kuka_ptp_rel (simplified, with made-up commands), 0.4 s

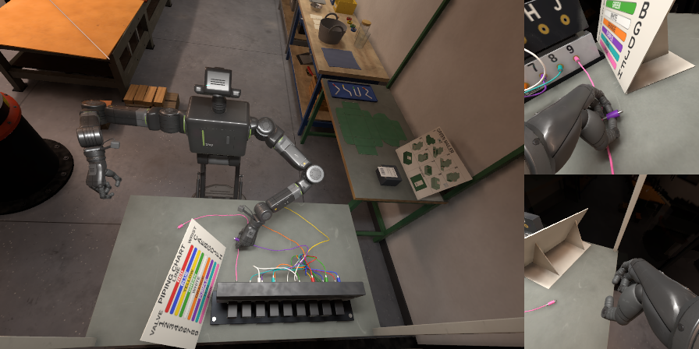R joints 112 95 -85 121 93 -72 45, 374 -372 1163, 7 36 -93, 98 -17 0, 15, tips 17 26 106, 17 68 108, 7 43 74, -10 40 66, -22 39 60. L joints 67 53 -93 108 45 -36 67, 458 128 861, -8 -35 -93, -97 23 0, 2, tips 17 -34 107, 19 -57 108, 6 -44 67, -10 -40 60, -21 -40 55. Torso joints 337. Base. Camera 867 60 2057, -56 14 -81, 3 99 15

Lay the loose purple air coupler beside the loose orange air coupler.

R: GRIP(14.8)
L: PTP_REL {A1 1.54, A2 0.73, A3 0.57, A4 1.43, A5 2.08, A6 -1.48, A7 -0.81}
L: GRIP(0.0)
L: SET_middle({middle_x 0.0, middle_y 0.0, middle_z -1.9})
L: SET_ring({ring_x 0.1, ring_y -0.9, ring_z -1.7})
L: SET_little({little_x -0.3, little_y -1.3, little_z -2.1})
